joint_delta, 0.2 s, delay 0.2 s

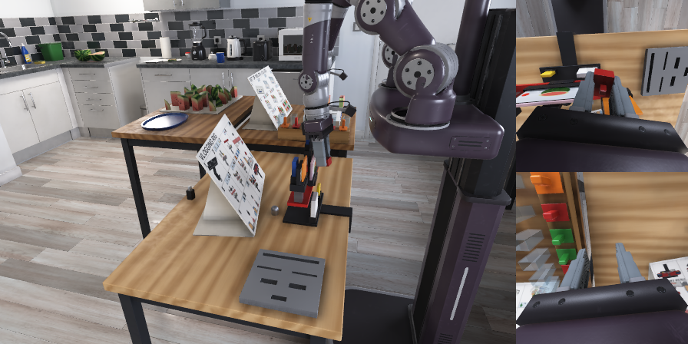R joints 41 25 29 102 1 24 -50, 333 -422 241, 1 1 -100, -14 99 1, 43. L joints -24 42 -7 143 -1 13 12, 269 96 226, -17 8 -98, 24 97 4, 27. Torso joints 805. Base. Camera 205 971 607, 26 -86 -43, -96 -27 -3

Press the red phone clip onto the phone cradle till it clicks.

R500500500500501500500500 L412471489457497516120473 B500500500
